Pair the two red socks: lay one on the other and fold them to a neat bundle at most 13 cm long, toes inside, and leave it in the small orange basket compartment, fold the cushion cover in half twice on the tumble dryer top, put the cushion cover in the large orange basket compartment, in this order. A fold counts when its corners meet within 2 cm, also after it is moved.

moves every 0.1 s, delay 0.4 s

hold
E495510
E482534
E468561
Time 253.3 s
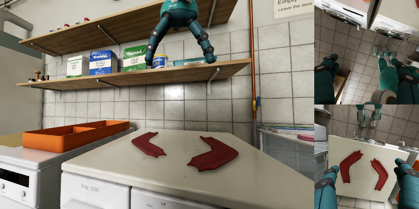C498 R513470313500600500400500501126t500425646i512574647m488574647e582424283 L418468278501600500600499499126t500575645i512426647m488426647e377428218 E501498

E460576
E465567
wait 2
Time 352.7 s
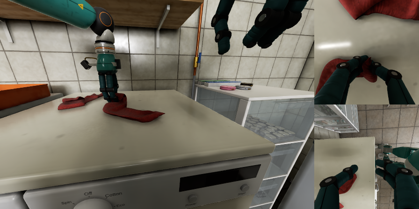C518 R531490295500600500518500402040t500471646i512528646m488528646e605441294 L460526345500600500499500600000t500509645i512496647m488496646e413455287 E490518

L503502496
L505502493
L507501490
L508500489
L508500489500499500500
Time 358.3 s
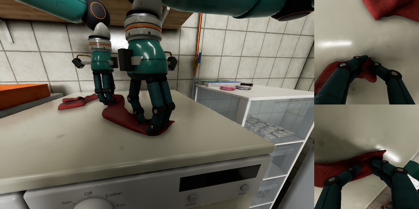C518 R495526300500600499571499429025t500478645i512520646m488521646e568464313 L460525337500600500493500600000t500509645i512496647m488496646e407453284 E490518

L502500508500501500500t500508500i500489500m500491500
L503500510500502500500i500496500m500498500
L503500513500502500500
L502500515500503500500
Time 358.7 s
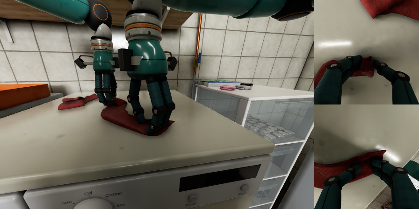C518 R495526300500600499571499429025t500478645i512520646m488521647e568464313 L461525339500600500494500600036t500528645i512476646m488474646e409453285 E490518

L503500515500503500500
L502500516500502500500
Rm500500501 L502500516501502500500
Ri500501501 L501499516502502500500
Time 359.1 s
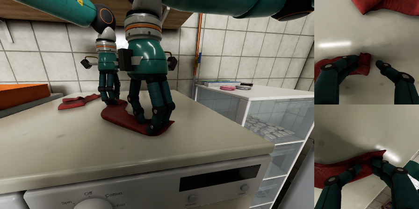C518 R495526300500600499571499429025t500478645i512520646m488521647e568464313 L462525344500600500497500600041t500530645i512471646m488472646e413455287 E490518

L500498516503501501500
Rm500501500 L499497514503500501500
Rm500500499 L498494512504500501500
L496486507507498501500
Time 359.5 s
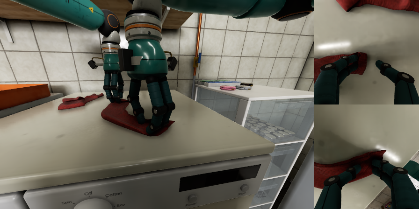C518 R495526300500600499571499429025t500478645i512520647m488521647e568464313 L463525351500600501501499600041t500530645i512471646m488472646e419457290 E490518

L494480502509497501500
L494481500508497501500e486482492
L495486500506498501500
Ri500501500 L498493500503499500500
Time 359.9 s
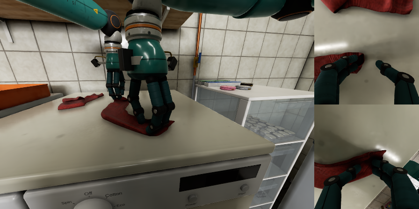C518 R495526300500600499571499429025t500478645i512520647m488520646e568464313 L462521356498600508500492600041t500530645i512471646m488472646e420455290 E490518

L499498500
hold
Ri500502500
hold
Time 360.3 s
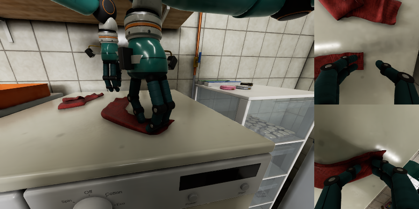C518 R495526300500600499571499429025t500479645i512520647m488520646e568464314 L460515356497598517497483598041t500530645i512471646m488472646e415449287 E490518

hold
R500497499t500494500i500507500m500506500 L496499499501500501500
R500493499t500488500i500513500m500510500e499491499 L489498497
R500486500i500511500e500488499 L480496495502501500500
R500481500500502500500t500494500i500505500 L472495493503501500500
R499481498500505500500t500499500 L466494491503501501500
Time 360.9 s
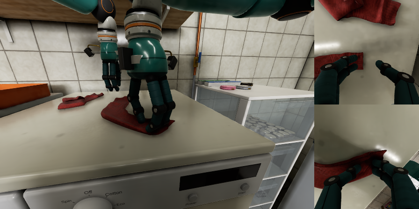C518 R495525299500600499571499429027t500478645i512522647m488521646e568463314 L459515356497598517497482598041t500530645i512471646m488472646e414449287 E490518

R498481498500509500500i500498500 L464490491503502501500
R498484497500513500500 L463491490502503501500
R497486496500516500500i500499500 L463493489500503501500
R497488496501517500500 L463495488499503501500
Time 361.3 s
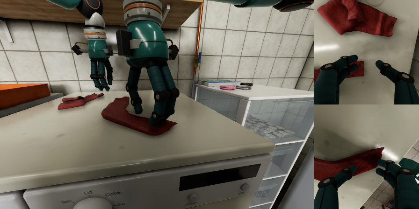C518 R494518299500600499568499427046t500468646i512532647m488530646e568458313 L448512353496598521498479598041t500530645i512471646m488472646e404447281 E490518

R497489496500518500500 L464497487499504501500
R497488496500517500500 L466498488499504501500
R497489496500515500500 L469499490498503501500e485497483
R498492497500511500500 L477500492498502500500
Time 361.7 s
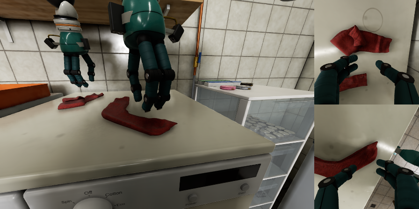C518 R493512298500600500550500413045t500468646i512531647m488530646e567455313 L431509349496597523503477597041t500530645i512471646m488472646e392446272 E490518

R499495499500507500500 L486500495499501500500
R500499500500504500500 L493502498
L498500500
hold
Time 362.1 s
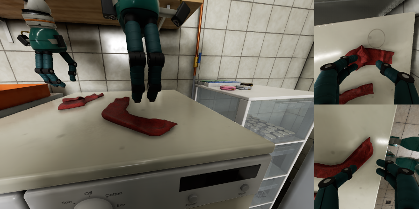C518 R492508296500600500529500404045t500468646i512531647m488530646e566452312 L418509344497598521508479598041t500530645i512471646m488472646e385445265 E490518

hold
L501500501500503501500m500499500
L502501502500506501500
L502503504499510501500
L502505505499514502500
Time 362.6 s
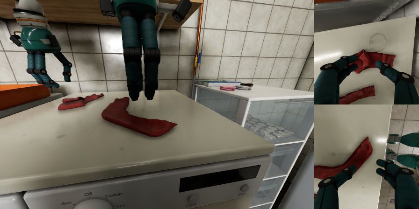C518 R492508296500600500526500403045t500468646i512531647m488530646e566451312 L416509343496598520508480598041t500530645i512471646m488472646e384446264 E490518

L503507506499516503500
L503508506499517503500
L502508506499518503500
L502507506500518503500
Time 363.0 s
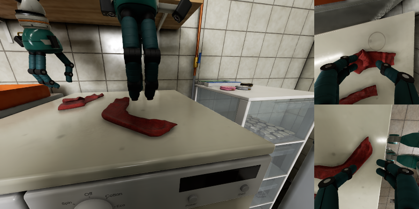C518 R492508296500600500526500403045t500468646i512531647m488530646e566451312 L417510344497598520520481596042t500530645i512471646m488471646e385447266 E490518

L503505506500517503500
L503504506499517503500
L503504506499518503500
L503504506499518503500
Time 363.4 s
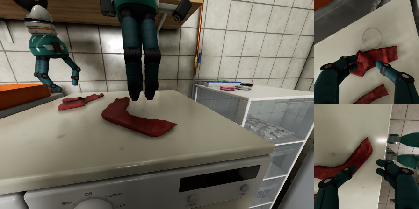C518 R492508296500600500526500403045t500468646i512531647m488530646e566451312 L418514347498598519546484588042t500530645i512471646m488471646e387449268 E490518

L503503506499517503500
L503502506499517503500
L503502506499518503500
L503503505499518503500e507498506
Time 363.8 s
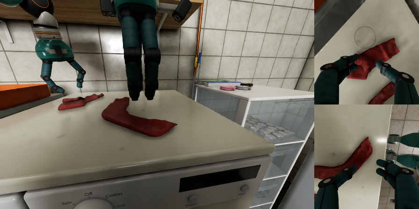C518 R492508296500600500526500403045t500468646i512531647m488530646e566451312 L420516350498598518568488572042t500530645i512471646m488471646e389451271 E490518

L502502506499517503500e507498505
L503500506499517503500e506503505
L503499506500518503500e505504505
L502502506499518503500e507503506
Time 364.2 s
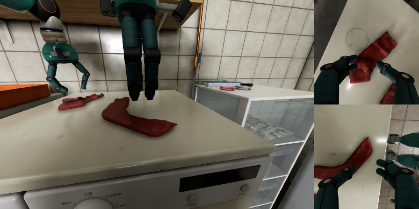C518 R492508296500600500526500403045t500468646i512531647m488530646e566451312 L421517352499599516585493551042t500530645i512471646m488471646e392452274 E490518

L503501506499517503500
L503503507499517503500
L503507508497516502500
L503510510495515501500
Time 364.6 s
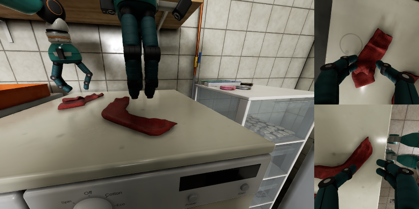C518 R492507296500600500526500403045t500468646i512531647m488530646e566451312 L422517355498599515596498527042t500530645i512471646m488471646e395452277 E490518

L503514513494512500500
L503517513493510500500
L503516510495507500500
L502513505497503500500
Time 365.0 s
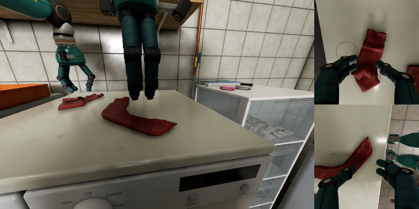C518 R492507296500600500526500403045t500468646i512531647m488530646e566451312 L423519358499599511600501502042t500530645i512471646m488471646e401456281 E490518

L500509502499501500500
L500506501
L500503500
Lt500501500
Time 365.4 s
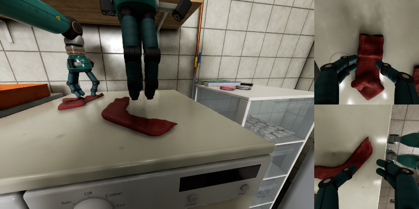C518 R492507296500600500526500403045t500468646i512531647m488530646e566451312 L425526362500600502599500489042t500530645i512471646m488471646e412462287 E490518

Lt500501501
Lm500500501
Lt500497501i500504501m500503501
Lt500496500i500504500m500504500
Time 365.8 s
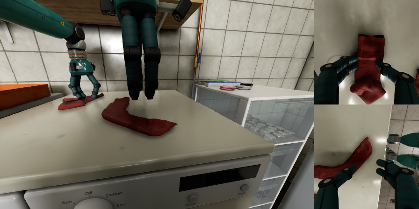C518 R492507296500600500526500403045t500468646i512531647m488530646e566451312 L425527363500600502599500488042t500530645i512471646m488471646e412462288 E490518

Lt500495500i500505500m500505500
L500503500t500495500i500506500m500505500
Lt500495500m500505500
Lt500495500i500505500m500505500
Lt500495500i500506500m500505500
Lt500495500i500506500m500505500
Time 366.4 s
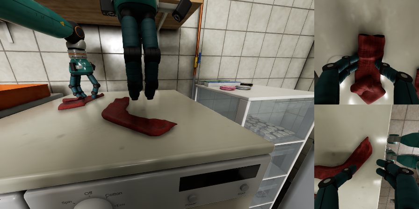C518 R492507296500600500526500403045t500468646i512531647m488530646e566451312 L425527363500600502599500488035t500526645i512475647m488474647e412462288 E490518

Lt500495500i500505500m500505500
Lt500496500i500506500m500505500
Lt500496500i500506500m500505500
Lt500496500i500506500m500505500
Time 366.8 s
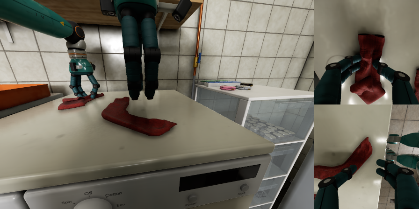C518 R492507296500600500526500403045t500468646i512531647m488530646e566451312 L425527363500600502599500488024t500521645i512482647m488479647e412462288 E490518

Lt500496501i500506500m500505500
R500500500 Lt500496501i500506500m500505500
Lt500496500i500506499m500505500
Lt500495500i500506499m500505500
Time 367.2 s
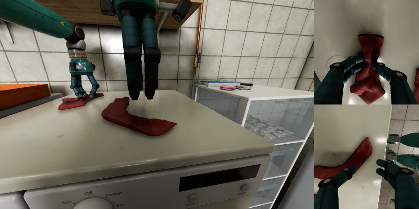C518 R492507296500600500526500403045t500468646i512531647m488530646e566451312 L425527363500600502599500488013t500516645i512488647m488484647e412462288 E490518

Lt500495500i500506500m500505500
Lt500498500m500505500
Lt500501500m500506500
Li500505498m500506499
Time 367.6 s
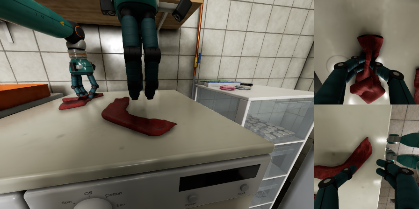C518 R492507296500600500526500403045t500468646i512531647m488530646e566451312 L425527363500600502599500488003t500511645i512494647m488489647e412462288 E490518

Li500504498m500507499
Lt500493497i500508496m500505497
Lt500482492i500516492m500512493
Lt500473485i500523487m500519488
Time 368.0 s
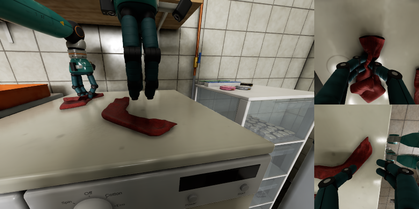C518 R492507296500600500526500403045t500468646i512531647m488530646e566451312 L425527363500600502599500488000t500511646i512496648m488494647e412462288 E490518

Lt500472483i500524486m500520488
hold
Lt500473484
hold
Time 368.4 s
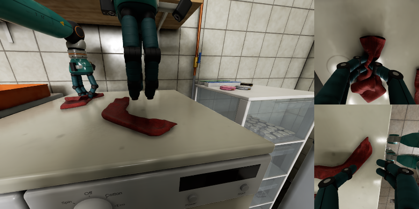C518 R492507296500600500526500403045t500468646i512531647m488530646e566451312 L425527363500600502599500488000t500510645i512497647m488497646e412462288 E490518

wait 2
L499502500
L499499499501500501500
L499494498504500501500
L499486496507500501500
L499480494510500502500
L500478491511499502500
L500478488512499502500
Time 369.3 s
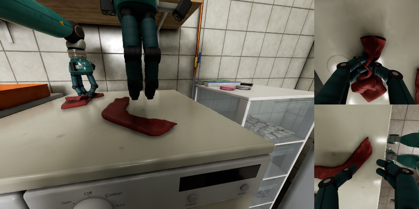C518 R492507296500600500526500403045t500468646i512531647m488530646e566451312 L425526362499600505599501488000t500510645i512497647m488497646e409461286 E490518

L499476484512499501500
L499474481512498501500
L500474483510498501500
L500475487507499501500
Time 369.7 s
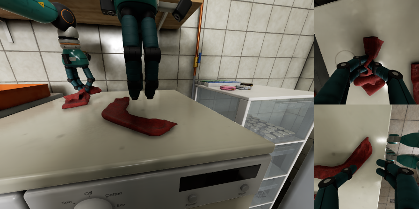C518 R492507296500600500526500403045t500468646i512531647m488530646e566451312 L424517359496598521599507489000t500510645i512497647m488497646e397453278 E490518

L500474490506499501500e492485486
L500473489506499501500e492485485
L501470483507499500500e488487480
L501467478508498500500e487485476
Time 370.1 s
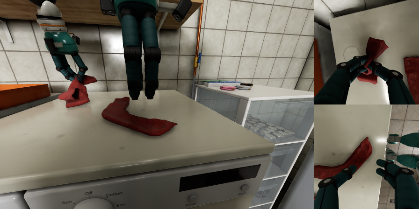C518 R492507296500600500526500403045t500468646i512531647m488530646e566451312 L424505353494593536599510493000t500509645i512497647m488497646e387446268 E490518

L503468474506496500500e489486477
L505469472504495499500
L506469472502495497500
L507470471500495497500
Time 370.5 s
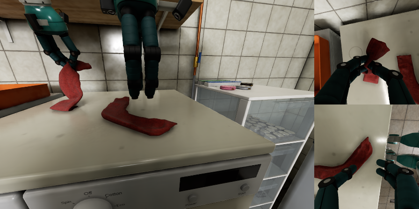C518 R492507296500600500526500403045t500468646i512531647m488530646e566451312 L424491346492588546599511496000t500509645i512497647m488497646e382440259 E490518

L507472471499495497500
L508473471499495497500
L511475469498494497500
L513477468497493496500
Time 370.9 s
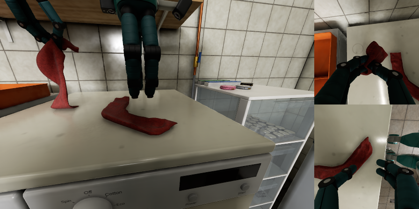C518 R492507296500600500526500403045t500468646i512531647m488530646e566451312 L427477333491586550600508504000t500509645i512497647m488497646e379434251 E490518

L515481467496493495500e503487492
L517483466495493495500e504486493
L518484465494492496500
L518485466494492496500
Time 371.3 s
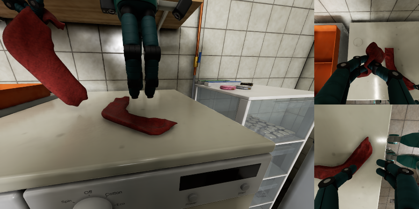C518 R492507296500600500526500403045t500468646i512531647m488530646e566451312 L431466320491588547599503514000t500509645i512497647m488497646e379430246 E490518

L517486468494493496500
L515486471495493496500
L512490478496495497500
L507494486497497498500
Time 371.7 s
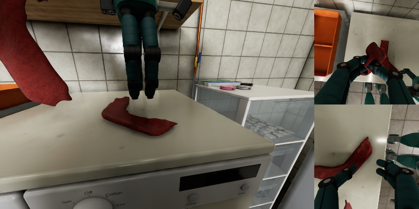C518 R492507296500600500526500403045t500468646i512531647m488530646e566451312 L439459304492592540597497525000t500509645i512497647m488497646e381425244 E490518

L503497494
L501499498
hold
hold
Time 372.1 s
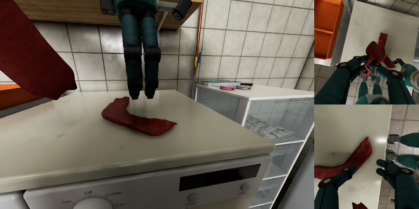C518 R492507296500600500526500403045t500468646i512531647m488530646e566451312 L444454294494594534594495533000t500509645i512497647m488497646e383422243 E490518

hold
hold
hold
hold
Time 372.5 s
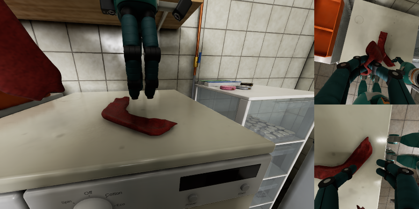C518 R492507296500600500526500403045t500468646i512531647m488530646e566451312 L444454293494594533594494533000t500509645i512497647m488497646e383421243 E490518

hold
hold
hold
hold
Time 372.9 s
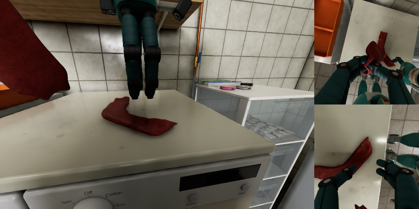C518 R492507296500600500526500403045t500468646i512531647m488530646e566451312 L444454294494594533594494533000t500509645i512497647m488497646e383421243 E490518

hold
hold
R507499502 L505501500
R515499505 L512502500
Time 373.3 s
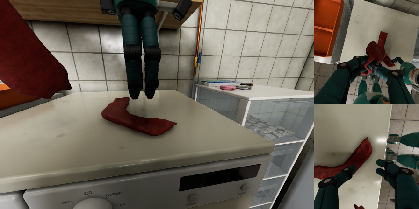C518 R492507296500600500526500403045t500468646i512531647m488530646e566451312 L444454294494594533594494533000t500509645i512497647m488497646e383421243 E490518

R527499509500501500500e529497495 L521504500e512491509
R537498512500502500500e538495491 L528505500
R543496513500502500500 L533506500
R544496514500502500500 L534507500
